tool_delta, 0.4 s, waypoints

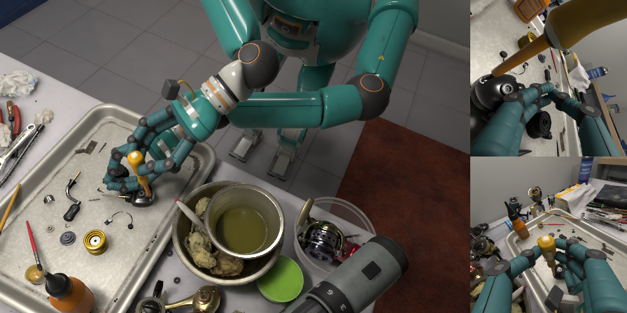R -105 479 325, -73 53 -44, -47 8 88, 16, tips 0 -18 145, 12 15 146, -12 16 146. L -175 593 351, -79 35 -51, -53 -80 27, 0, tips 0 8 145, 12 0 145, -12 -2 146. Camera 1375, 8 81 58, 100 -9 0

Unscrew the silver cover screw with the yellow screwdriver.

R498502504530496481485t500523489i500479491m500485495 L498496502500500499500t500499499i500499500m500500500
